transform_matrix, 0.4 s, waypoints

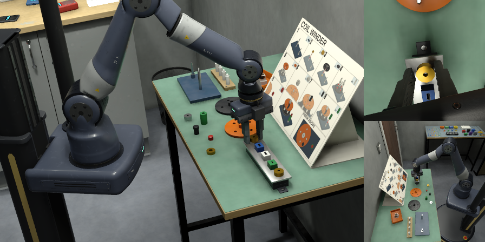R 523 51 51, 0 0 -100, 80 60 0, 31. Base. Camera 694 -1389 968, -22 84 -50, 98 19 -10
matrix: -0.598 0.801 0.003 0.523 0.801 0.598 -0.005 0.051 -0.006 -0.001 -1.000 0.051; gripper: 0.031
base: 0.000 0.000 0.000

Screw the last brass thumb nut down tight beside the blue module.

matrix: -0.998 0.061 0.004 0.523 0.061 0.998 -0.004 0.051 -0.004 -0.004 -1.000 0.051
